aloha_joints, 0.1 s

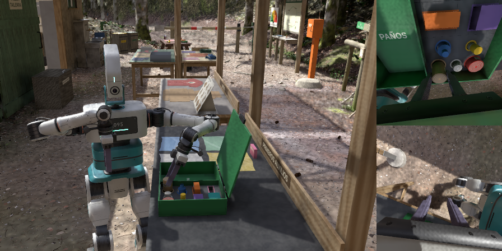R joints 106 28 -80 103 -71 104 -12, 397 -90 197, 0 0 -100, -100 0 0, 51. L joints 87 61 -81 107 -70 81 -55, 419 192 88, -7 -41 -91, 98 -19 1, 46. Torso joints 272. Base. Camera 1885 -217 903, -89 31 -33, 33 94 1
[1.515, 1.061, -1.416, 1.876, -1.216, 1.421, -0.958, 0.36, 1.857, 0.487, -1.398, 1.796, -1.247, 1.811, -0.203, 0.40, 0.272, 0.000, 0.000, 0.000]

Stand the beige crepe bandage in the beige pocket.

[1.501, 1.067, -1.418, 1.879, -1.223, 1.404, -0.969, 0.34, 1.857, 0.488, -1.398, 1.796, -1.247, 1.811, -0.203, 0.40, 0.272, 0.000, 0.000, 0.000]
